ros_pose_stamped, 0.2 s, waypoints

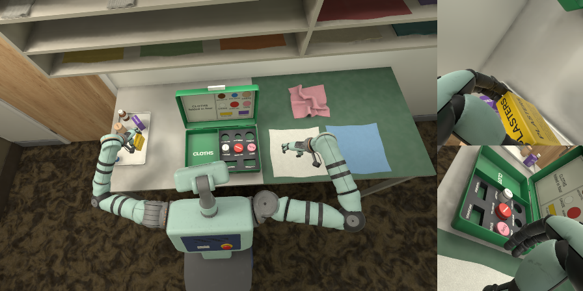R 367 -379 182, 0 0 -100, 46 89 0, 48, tips 13 9 104, 18 69 106, 3 70 105. L 506 384 146, 1 0 -100, -97 24 0, 69, tips 13 -1 104, 18 -82 105, 4 -83 105. Base. Camera -11 -97 1209, 40 5 -92, -4 -100 -7
right_pose: {position: {x: 0.3673, y: -0.3786, z: 0.1818}, orientation: {x: -0.235, y: -0.972, z: 0.001, w: 0.001}}
right_gripper: {position: 0.0482}
right_thumb: {thumb_x: 0.0128, thumb_y: 0.0089, thumb_z: 0.1042}
right_index: {index_x: 0.0178, index_y: 0.0693, index_z: 0.1056}
right_middle: {middle_x: 0.0031, middle_y: 0.0701, middle_z: 0.1053}
left_pose: {position: {x: 0.5056, y: 0.3845, z: 0.1459}, orientation: {x: -0.617, y: 0.787, z: 0.000, w: 0.003}}
left_gripper: {position: 0.0692}
left_thumb: {thumb_x: 0.0126, thumb_y: -0.0008, thumb_z: 0.1044}
left_index: {index_x: 0.0181, index_y: -0.0822, index_z: 0.1049}
left_middle: {middle_x: 0.0036, middle_y: -0.0829, middle_z: 0.1049}
base: {forward: 0.0000, left: 0.0000, turn_left: 0.000}

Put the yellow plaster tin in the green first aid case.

right_pose: {position: {x: 0.3674, y: -0.3789, z: 0.1818}, orientation: {x: -0.235, y: -0.972, z: 0.000, w: 0.001}}
right_gripper: {position: 0.0484}
right_thumb: {thumb_x: 0.0129, thumb_y: 0.0087, thumb_z: 0.1042}
right_index: {index_x: 0.0178, index_y: 0.0694, index_z: 0.1056}
right_middle: {middle_x: 0.0031, middle_y: 0.0702, middle_z: 0.1054}
left_pose: {position: {x: 0.4924, y: 0.3498, z: 0.1524}, orientation: {x: -0.568, y: 0.823, z: -0.001, w: -0.002}}
left_gripper: {position: 0.0545}
left_thumb: {thumb_x: 0.0129, thumb_y: -0.0164, thumb_z: 0.1042}
left_index: {index_x: 0.0178, index_y: -0.0719, index_z: 0.1061}
left_middle: {middle_x: 0.0036, middle_y: -0.0774, middle_z: 0.1050}
